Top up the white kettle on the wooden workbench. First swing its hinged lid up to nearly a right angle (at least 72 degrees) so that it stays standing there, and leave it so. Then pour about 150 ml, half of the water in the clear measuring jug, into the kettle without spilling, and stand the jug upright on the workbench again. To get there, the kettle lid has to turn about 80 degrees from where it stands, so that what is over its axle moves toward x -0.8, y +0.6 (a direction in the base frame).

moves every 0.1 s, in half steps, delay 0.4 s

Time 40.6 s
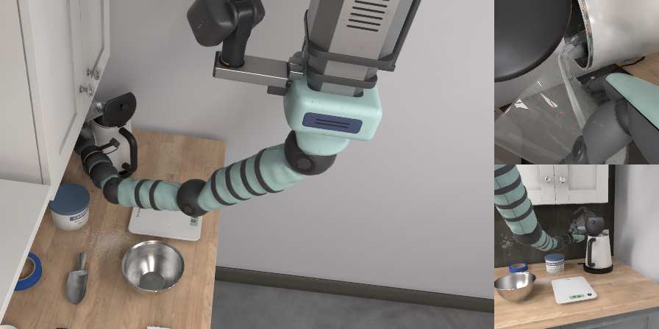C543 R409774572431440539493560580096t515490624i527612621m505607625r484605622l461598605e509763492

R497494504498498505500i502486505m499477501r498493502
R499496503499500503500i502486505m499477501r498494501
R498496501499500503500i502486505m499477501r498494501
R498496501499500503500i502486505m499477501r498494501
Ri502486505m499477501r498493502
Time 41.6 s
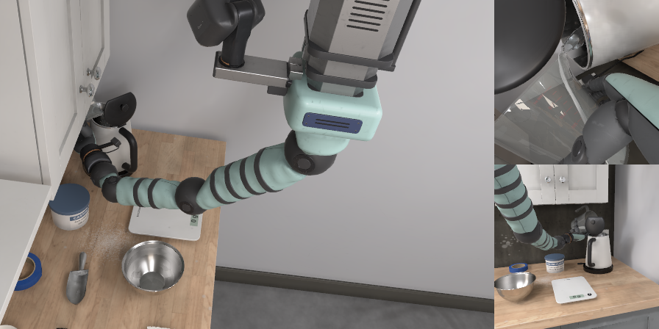C543 R410772573436436541487562577096t515490624i527612621m505607625r484605622l461598605e508762492

Ri502486505m499477501r498493502
Ri502486505m499477501r498493502
Ri502486505m499477501r498493502
Ri502486505m499477501r498494501
Ri502486505m499477501r498494501
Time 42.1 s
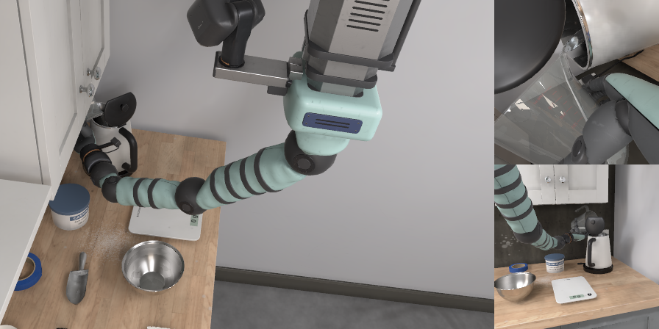C543 R410773573436436541487562577096t515490624i527612621m505607625r484605622l461598605e508762492

Ri502486505m499477501r498494501
Ri502486505m499477501r498493502
Ri502486505m499476501r498493502
Ri502486505m499476501r498493502
Ri502486505m499476501r498494501
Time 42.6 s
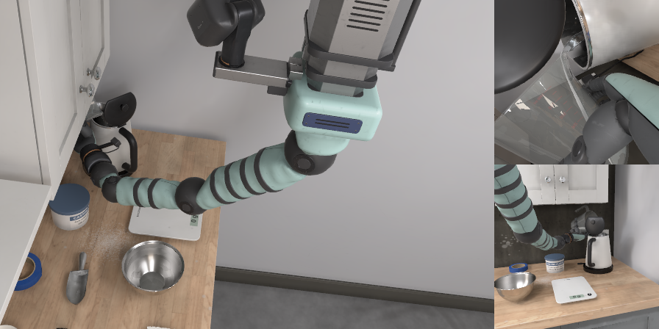C543 R410773573436436541487562577096t515490624i527612621m505607625r484605622l461598605e508762492

Ri502486505m499477501r498494501
Ri502486505m499476501r498494501
Ri502486505m499476501r498493502
Ri502486505m499476501r498493502
Ri502486505m499476501r498493502
